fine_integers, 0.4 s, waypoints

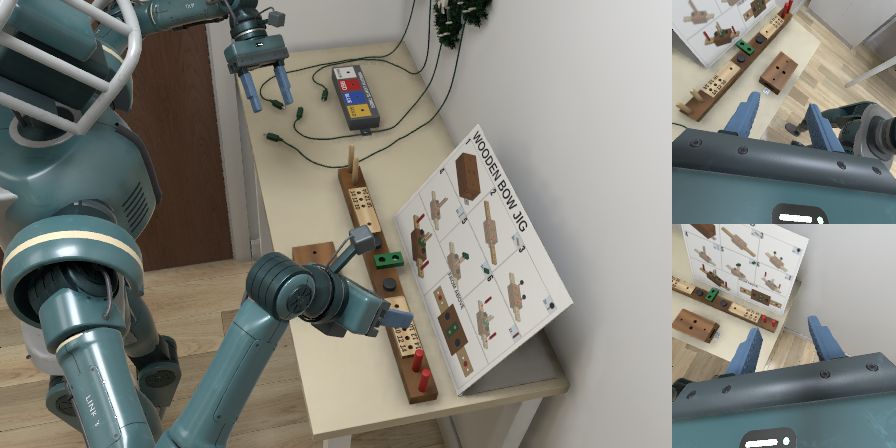R 451 -343 389, 69 21 -69, 51 -82 25, 59. L 388 227 295, 18 -74 -65, -92 -36 16, 59. Base. Camera 245 -873 1185, 16 65 -75, 98 -21 3
45121,-34329,38871,27139,9310,12212,5930,38786,22676,29536,20512,-12842,7960,5920,0,0,0

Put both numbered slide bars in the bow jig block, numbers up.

50360,-25692,27663,26445,15755,8290,5930,49742,17834,19723,20746,-17796,5568,5920,2,2,-1
